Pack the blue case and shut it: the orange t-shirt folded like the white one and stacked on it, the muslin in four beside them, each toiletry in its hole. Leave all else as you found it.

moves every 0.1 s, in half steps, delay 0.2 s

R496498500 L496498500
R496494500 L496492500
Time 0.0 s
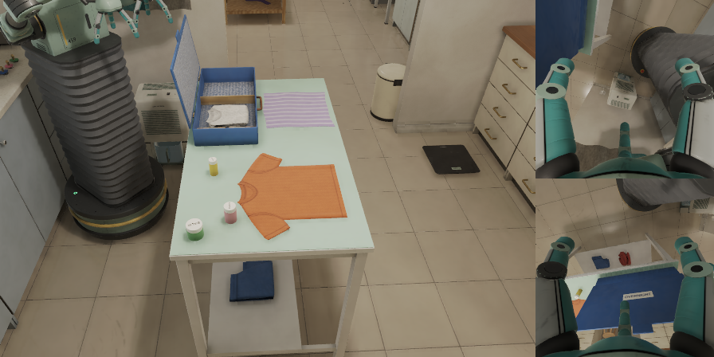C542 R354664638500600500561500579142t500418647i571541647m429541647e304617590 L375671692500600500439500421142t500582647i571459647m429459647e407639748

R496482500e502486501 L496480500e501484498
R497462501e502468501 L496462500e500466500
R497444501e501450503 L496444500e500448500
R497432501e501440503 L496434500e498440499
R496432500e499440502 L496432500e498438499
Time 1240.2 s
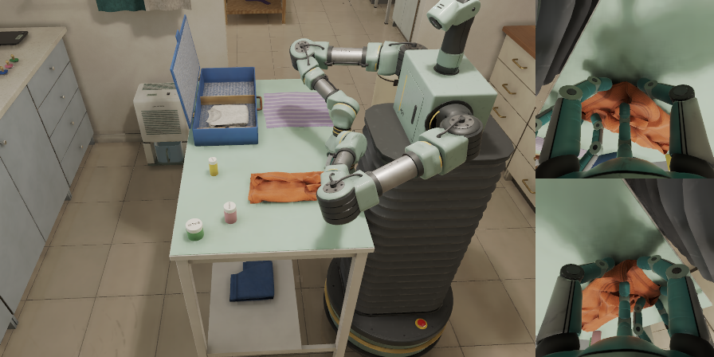C542 R557750538494599484532487406038t500476647i524514647m475514647e530671607 L555750510492599515478513403041t500528646i525485646m475486647e543684434

Rt500506500i495497500m504497500 Lt500496501i496503500m504503500
Rt500506500i495497500m504497500 Lt500496501i496502500m504503500
Rt500506500i495497500m505497500 Lt500496500i496502500m505502500
Rt500506500i495497500m505497500 Lt500494500i496502500m505502500
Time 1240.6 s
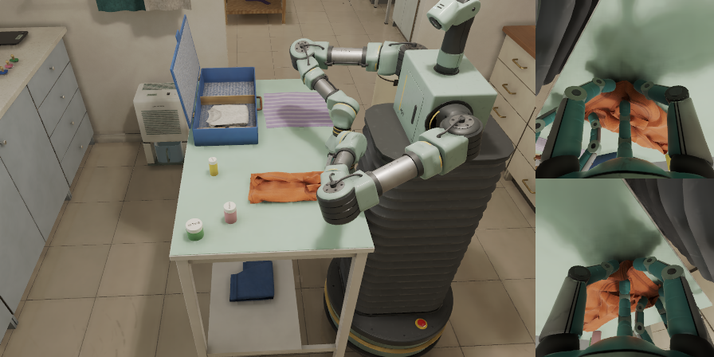C542 R557750538494599484532487406025t500483647i519511647m480511647e530671607 L555750510492599515478513403031t500523647i520489647m480489647e543684434

Rt500506500i495497500m505497500 Lt500494500i496502500m505503500
Rt500506500i495497500m505497500 Lt500495500i496502500m505503500
Rt500506499i494497499m506497499 Lt500494500i496503500m505503500
Rt500506499i494497499m506497499 Lt500494500i496503500m506503500
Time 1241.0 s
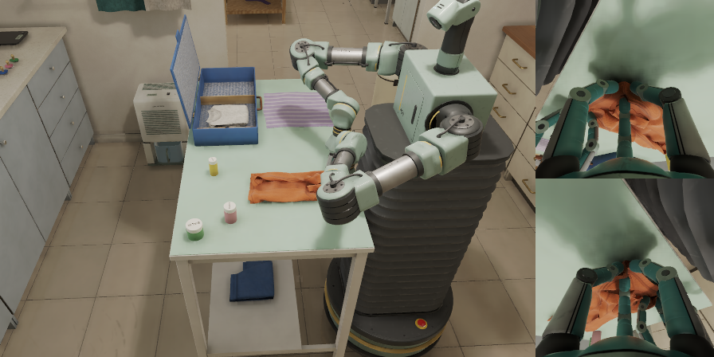C542 R557750538494599484532487406012t500490647i514508647m485508647e530671607 L555750510492599515478513403019t500517647i516491647m484491647e543684434

Rt500506499i494497499m506497499 Lt500494500i495503500m506503499
Rt500506499i494497499m506496499 Lt500494500i495503500m506504499
Rt500502499i495497499m505497499 Lt500493500i495503500m506504499
Rt500507497i492495496m508495496 Lt500493499i494503499m507505499
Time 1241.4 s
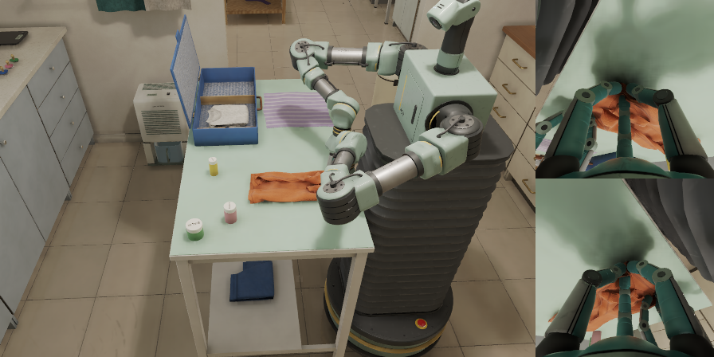C542 R557750538494599484532487406006t500494648i511507648m488507648e530671607 L555750510492599515478513403009t500511648i512493647m489493648e543684434

Rt500511495i488492493m512492493 Lt500497498i493504498m503503498
Rt500513494i486492492m514492492 Li492505498
hold
Li493504499
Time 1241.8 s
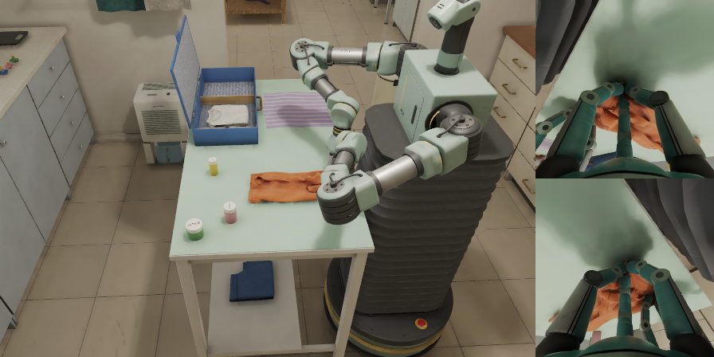C542 R557750538494599484532487406004t500494648i510506648m489507648e530671607 L555750510492599515478513403005t500509648i508495648m490493649e543684434

Rm513491492 Lt500495498i495503497m506504497
Lt500492496i491505494m511507494
Lt500489495i488507491m515509492
Lm514509492
R503500499
L503500499t500490495
hold
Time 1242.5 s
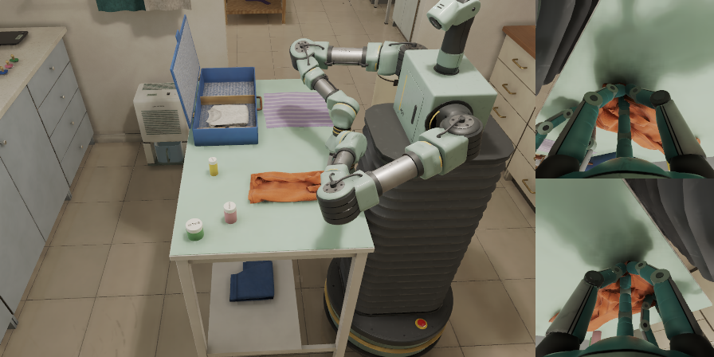C542 R557750538494599484532487406004t500495648i509507648m489508648e530671607 L555750510492599515478513403002t500508647i505497648m490493648e543684434

R503500499
L503500499
R503502499
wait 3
L502500501
hold
hold
R502492501 L502494501
R500486500 L500486500
R498476499 L500478500
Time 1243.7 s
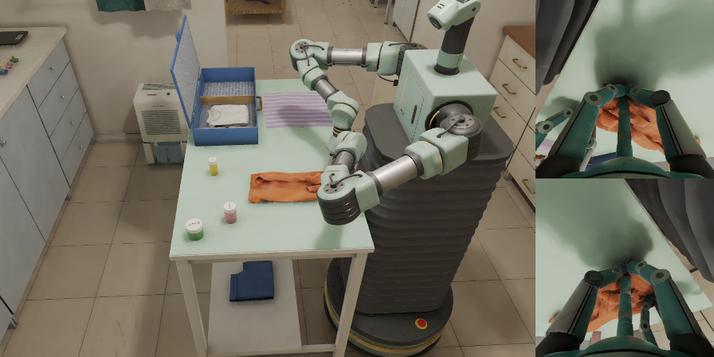C542 R557750538494599484532487406004t500495648i509507648m489508648e530671607 L555750510492599515478513403002t500508647i505497647m490493648e543684434

R498470499 L497470501
R497466501 L497466501
R497464501 L497464501
R497468501 L497468501
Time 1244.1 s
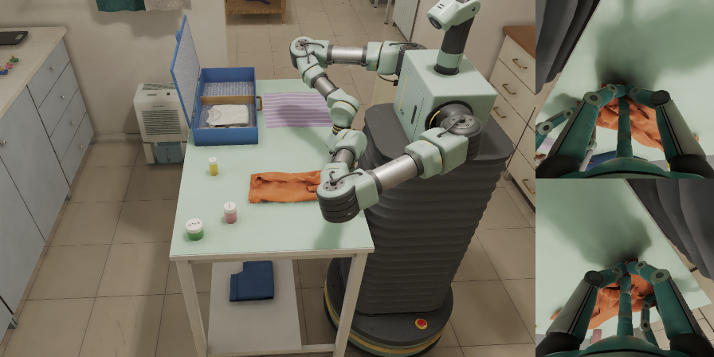C542 R557748538494599484532487406004t500495648i509507648m489508648e530668607 L554748510492599515478513403002t500508647i505497647m490493648e542681434

R498474499 L497472501
R500482500
hold
hold
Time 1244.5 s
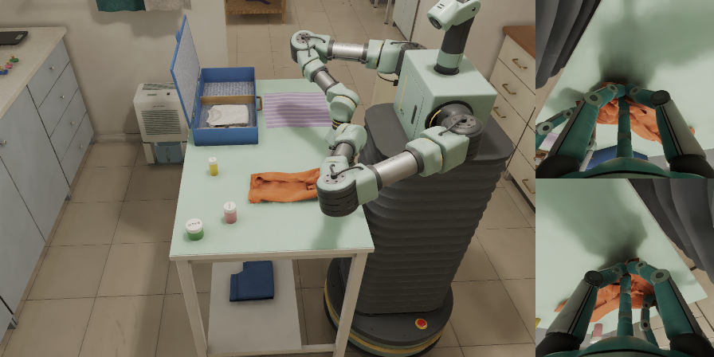C542 R556743538494599484532487406004t500495648i509507648m489508648e530663607 L554743510492599515478513403002t500508647i505497647m490493648e542676434

hold
hold
R497488501 L498488499
R490478501 L494476499
R483464501 L486464496
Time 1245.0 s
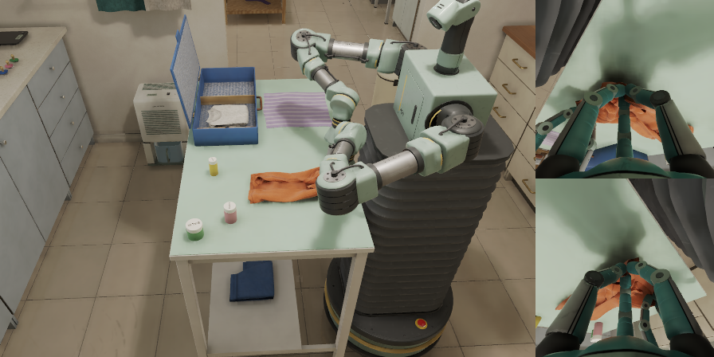C542 R556742538494599484532487406004t500495648i509507648m489508648e530662607 L553742510492599515478513403002t500508647i505497647m490493648e541675434

R476456501 L479458496
R467448500 L473452495
R460446501 L465450495
R451448500499498497500 L457450494
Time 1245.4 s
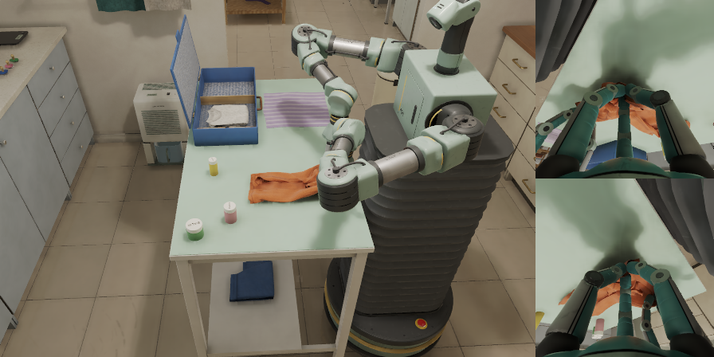C542 R553737539494599484532487406004t500495648i509507648m489508648e531657609 L551738510492599515478513403002t500508647i505497647m490493648e541671433

R443450500 L450452493500500496500e508474484
R434454499501500491500e514478527 L441456492501500491500
R429456500501500487500 L436460493501500487500
R423460499501500484500 L430466492501500484500
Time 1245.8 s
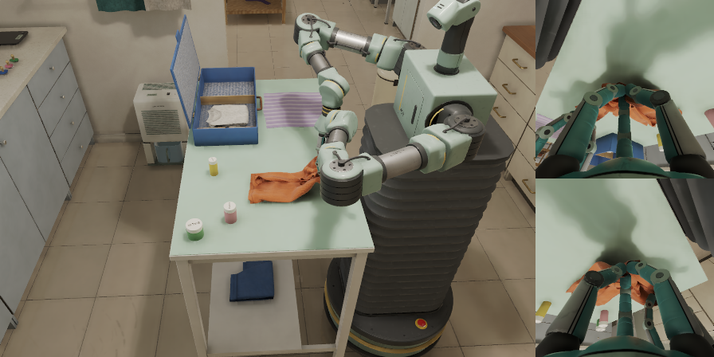C542 R546729539495599484532486406004t500495648i509507648m489508648e533650613 L544730509493599515478513403002t500508647i505497647m490493648e542664431

R421464498501500484500 L427468492501500484500
R423470499500500486500 L429474493501500484500
R427476499501500487500 L433480494501500487500
R437482499500500488500 L442484495502500489500
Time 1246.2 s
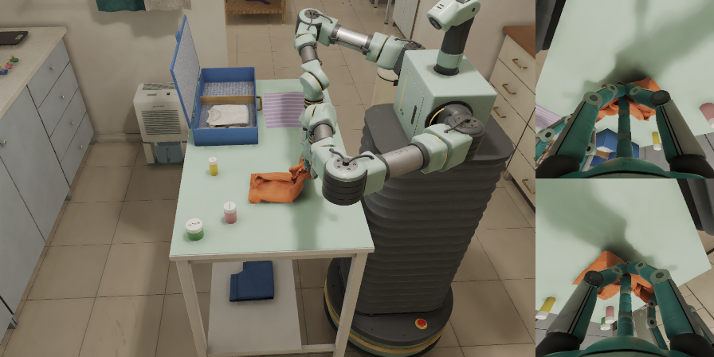C542 R533723539503599484531484406004t500495648i509507648m489508648e535647616 L533724507501599516479515403002t500508647i505497647m490493648e543662429

R449486499501500491500 L451488495500498493500
R468492499 L469492497
hold
L498496499500500500500
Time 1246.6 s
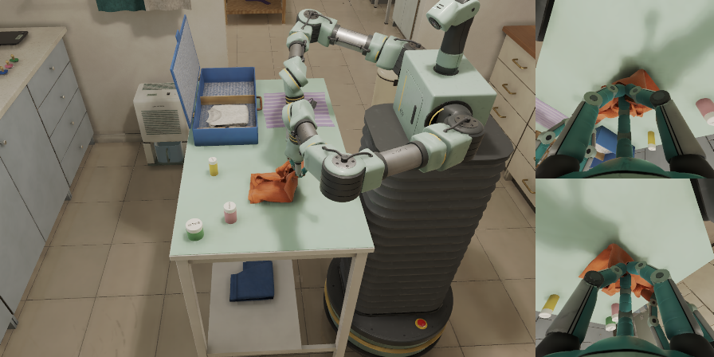C542 R522720538510598485529482406004t500495648i509507648m490508648e534648614 L523722507508598516481518403002t500508647i505497647m490493648e542661431

hold
hold
hold
hold
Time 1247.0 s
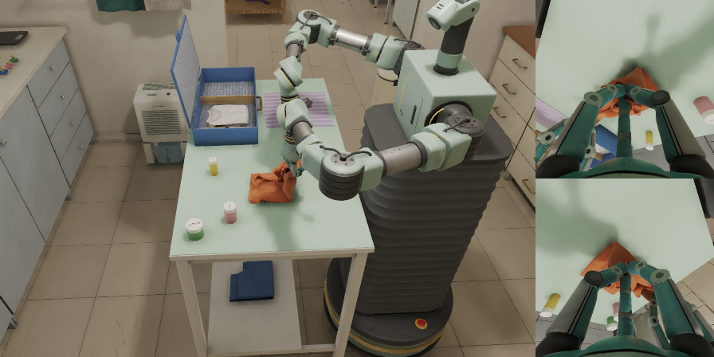C542 R520719538511598485529482406004t500495648i509507648m490508648e534648613 L521721506509598516481518403002t500508647i505497647m490493648e542661432

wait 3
R491500499499500497500 L491500499499500497500
R477502500500500496500 L478502498500500496500
R461506499500500493500 L462506497500500493500
R452510498501500491500 L453510496501500491500
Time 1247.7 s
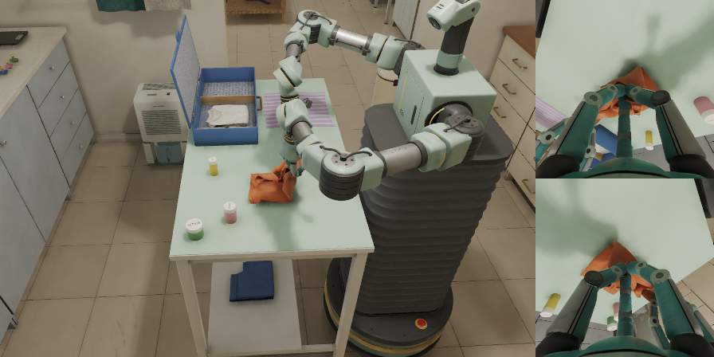C542 R520720538512598485529482406004t500495648i509507648m490508648e534648613 L520721506510598516481518403002t500508647i505497647m490493648e542661432

R444514498502500489500 L446514497500500488500
R441518496500500488500 L444518496501500487500
R437522499501500487500 L439522495501500487500
R436526498501500487500 L439526495501500487500
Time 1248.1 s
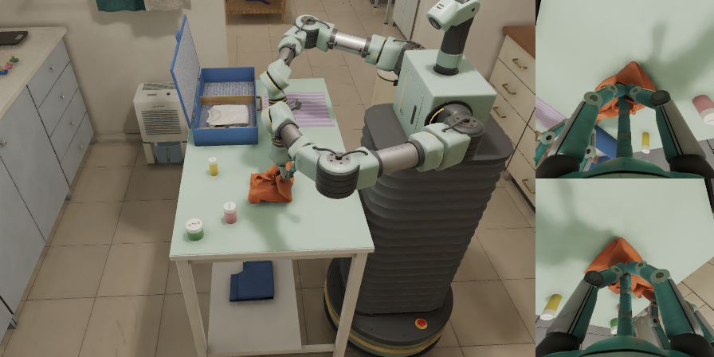C542 R511722538517597485528481406004t500495648i509507648m490508648e532651610 L512724506515597516482519403002t500508647i505497647m490493648e540663435

R440532498501500487500 L441530496501500487500
R443536497501500487500 L444532496500500488500
R449540499500500488500 L448536496500500488500
R452542498500500488500 L453538496499500490500
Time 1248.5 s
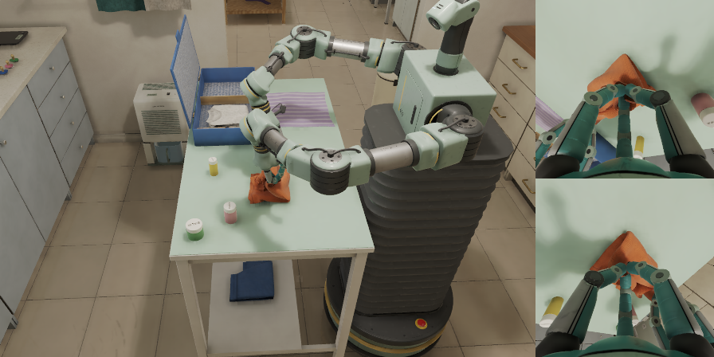C542 R501727538525596486527479406004t500495648i509507648m490508648e529656602 L502728505524596517484521404002t500508647i505497647m490493648e537666442

R458544500501500491500 L459540498501500491500
R463546498500500493500 L463542498500500493500
R471546498501500494500e497560432 L471542498500500493500
R475544499501500494500e501562430 L476540497500500493500
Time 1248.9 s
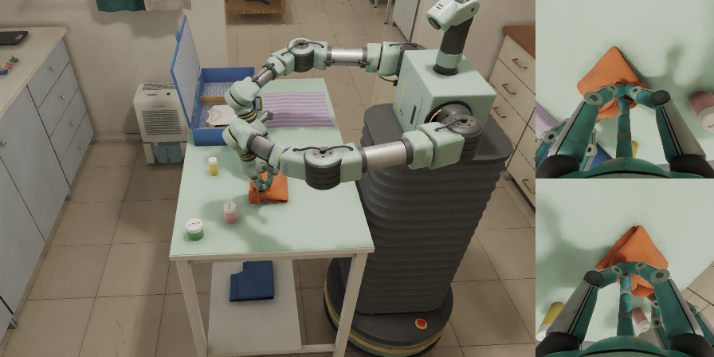C542 R493734538532594486525477406004t500495648i509507648m490508648e527664593 L494735505530594517485522404002t500508647i505497647m490493648e535671452

R481538500501500494500e505558432 L482534498
R487532501e504548441 L487528499500500496500
R496520502 L496518500
R502510501
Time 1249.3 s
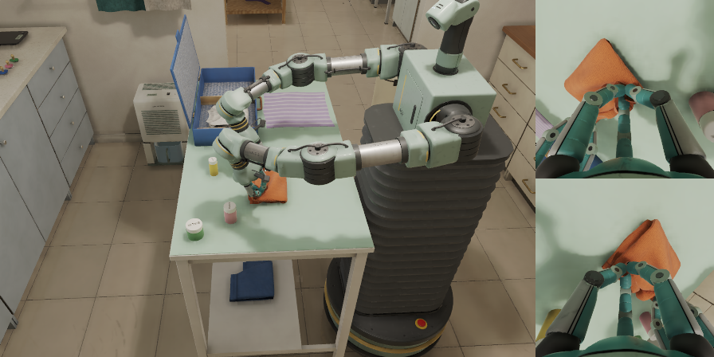C542 R488741537535592486524477406004t500495648i509507648m490508648e527673583 L490742504534592518486523404002t500508647i505497647m490493648e533676462

hold
hold
hold
hold
hold
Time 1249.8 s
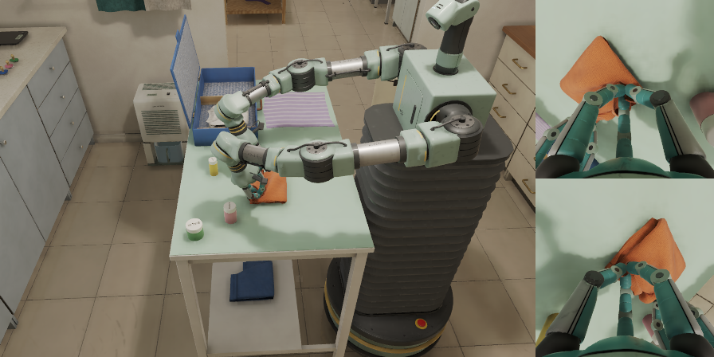C542 R487743537536592486524477406004t500495648i509507648m490508648e527676580 L489743504535592517486523404001t500508647i505497647m490493648e533678466

R506496501 L506496499
R508496503 L508496498
hold
hold
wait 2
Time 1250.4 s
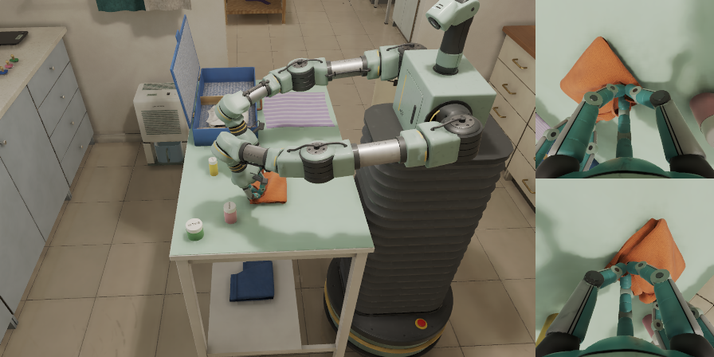C542 R488743537536592486524477406004t500495648i509507648m490508648e527676581 L489743504535592517486523404001t500508647i505497647m490493648e533678465

R509490501 L507488500
R513482501 L513480501
R520474503 L519472500
R523470505 L525470501
R526472504 L531474500
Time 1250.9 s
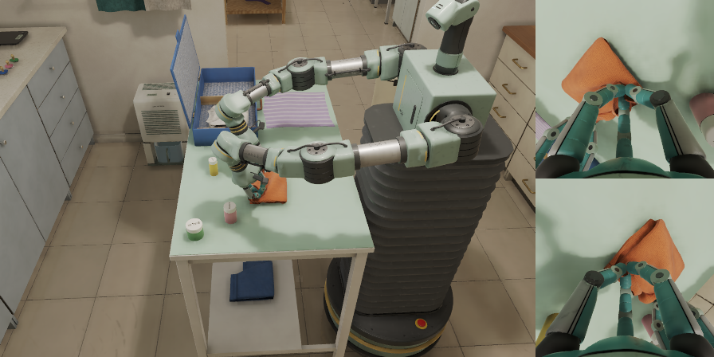C542 R488742537536592486524477406004t500495648i509507648m490508648e527676582 L490742504535592517486523404001t500508647i505497647m490493648e533677464

R528478504 L535478501
R533488504 L540488499
R535496505 L542496500
R532504506 L538506500
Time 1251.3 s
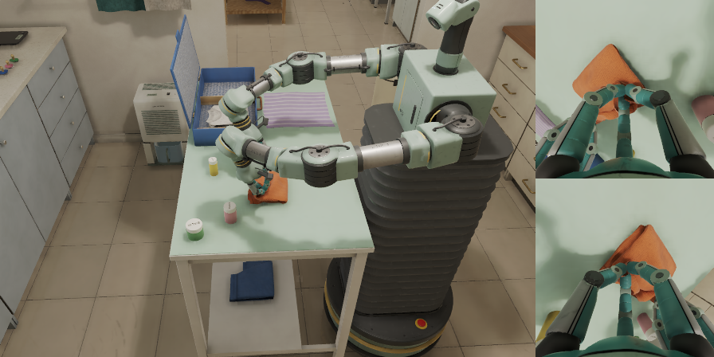C542 R492738538535593486524477406004t500495648i509507648m490508648e527673588 L494739505534592517486523404001t500508647i505497647m490493648e534675458

R524508503499500497500 L528510501
R512514503 L516514501
R503516502 L506516499
R497518501 L498516499
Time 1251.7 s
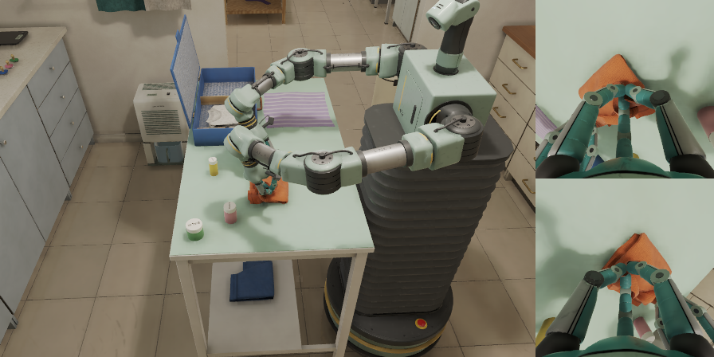C542 R496739538536592486524477406004t500495648i509507648m490508648e528673593 L499739505534592517486523404001t500508647i505497647m490493648e535675452

R493514500 L494514499
R496508500 L496508500
hold
R502500501 L502500501
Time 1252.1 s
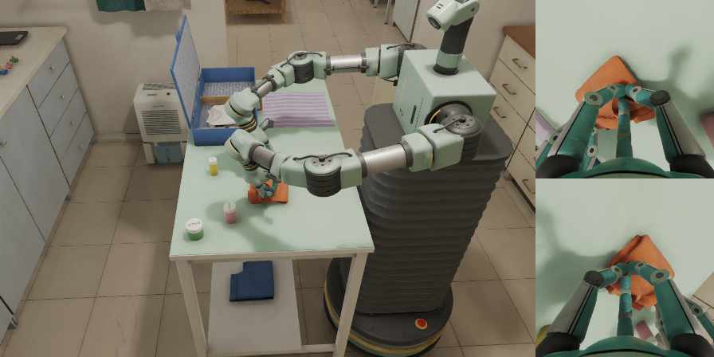C542 R496742539537592486524476406004t500495648i509507648m490508648e528675592 L499742504535592517486523404001t500508647i505497647m491493648e535677452

hold
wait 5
R503496499 L502498501
hold
hold
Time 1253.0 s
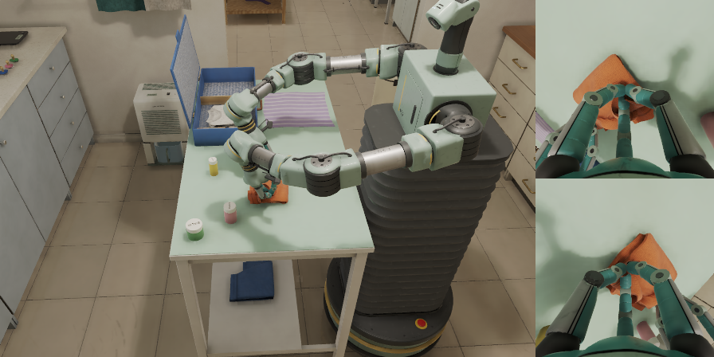C542 R495743539537592486524476406004t500495648i509507648m490508648e528676591 L499743504535592517486523404001t500508647i505497647m491493648e535678453

R502498501
L503496499
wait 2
R507484500501500503500 L506486499501500503500
R512470500500500504500 L510472499500500504500
